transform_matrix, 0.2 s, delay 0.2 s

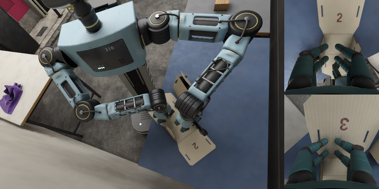R 307 173 17, 0 0 -100, -48 88 0, 15, tips 18 -16 131, 19 15 131, -19 15 131, -19 -16 131. L 383 272 98, 0 0 -100, 45 -89 0, 15, tips 19 16 131, 19 -16 131, -19 -16 131, -19 15 131. Base. Camera 550 222 768, -46 -18 -87, 10 96 -25
right matrix: -0.877 -0.481 0.002 0.307 -0.481 0.877 0.003 0.173 -0.003 0.002 -1.000 0.017; gripper: 0.015; thumb: 0.018 -0.016 0.131; index: 0.019 0.015 0.131; middle: -0.019 0.015 0.131; ring: -0.019 -0.016 0.131
left matrix: 0.892 0.452 -0.003 0.383 0.452 -0.892 -0.003 0.272 -0.005 0.001 -1.000 0.098; gripper: 0.015; thumb: 0.019 0.016 0.131; index: 0.019 -0.016 0.131; middle: -0.019 -0.016 0.131; ring: -0.019 0.015 0.131
base: 0.000 0.000 0.000

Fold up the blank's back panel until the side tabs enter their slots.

right matrix: -0.876 -0.482 -0.002 0.308 -0.482 0.876 0.003 0.172 0.001 0.003 -1.000 0.009; gripper: 0.018; thumb: 0.018 -0.018 0.131; index: 0.019 0.018 0.132; middle: -0.019 0.016 0.131; ring: -0.019 -0.016 0.132
left matrix: 0.892 0.452 0.005 0.402 0.452 -0.892 0.002 0.238 0.006 0.001 -1.000 0.097; index: 0.019 -0.016 0.132; middle: -0.019 -0.016 0.132; ring: -0.019 0.016 0.131
